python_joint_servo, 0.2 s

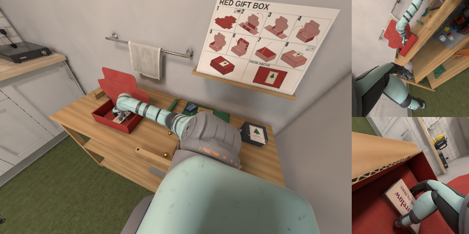R joints 28 41 -8 75 50 -70 19, 572 -435 17, 0 -21 -98, 100 6 -1, 69, tips 13 -1 105, 18 81 105, 3 80 105. L joints 37 46 -30 107 92 -75 -11, 482 132 122, 19 -7 -98, -28 95 -12, 63, tips 12 -2 104, 18 -77 106, 3 -78 105. Torso joints 286. Base. Head -66 44. Camera 69 -76 595, 23 -66 -72, -91 -41 8
right.servo_j([0.495, 0.713, -0.141, 1.309, 0.868, -1.219, 0.330])
right.gripper.move(0.069)
right.move_thumb(0.013, -0.001, 0.105)
right.move_index(0.018, 0.081, 0.105)
right.move_middle(0.003, 0.080, 0.105)
left.servo_j([0.654, 0.800, -0.521, 1.869, 1.613, -1.305, -0.190])
left.gripper.move(0.063)
left.move_thumb(0.012, -0.002, 0.104)
left.move_index(0.018, -0.077, 0.106)
left.move_middle(0.003, -0.078, 0.105)
torso.move(0.286)
base.move(0.000, 0.000, 0.000)
head.move(-1.152, 0.770)

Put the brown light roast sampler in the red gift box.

right.servo_j([0.500, 0.719, -0.137, 1.324, 0.879, -1.243, 0.341])
right.gripper.move(0.070)
right.move_index(0.018, 0.080, 0.105)
right.move_middle(0.003, 0.081, 0.105)
left.move_thumb(0.013, -0.001, 0.104)
left.move_index(0.018, -0.078, 0.106)
head.move(-1.150, 0.770)
